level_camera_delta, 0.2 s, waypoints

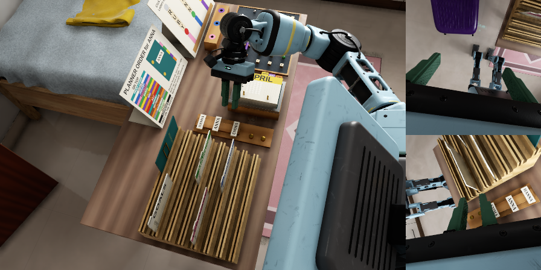R 7 818 501, -10 79 -61, -83 27 49, 22. L -34 648 -66, 0 100 0, 28 0 96, 110. Base. Camera 1036, -8 89 44, 100 9 0

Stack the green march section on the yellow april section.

R458500461521481511500 L500500500500500500500 B500500500
